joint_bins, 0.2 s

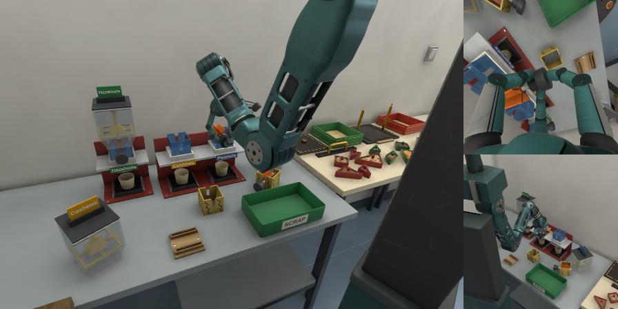R joints 8 12 114 -40 -108 -124, 425 -117 252, 2 0 -100, -12 99 0, 25, tips 0 -21 151, 17 10 150, -19 11 151. Torso joints 798. Base. Camera -94 402 611, 60 -64 -49, -71 -70 4

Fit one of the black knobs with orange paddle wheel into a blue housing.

143 146 109 134 137 118 18 128 128 128 128 128 128 128 128 128 128 128 128 128
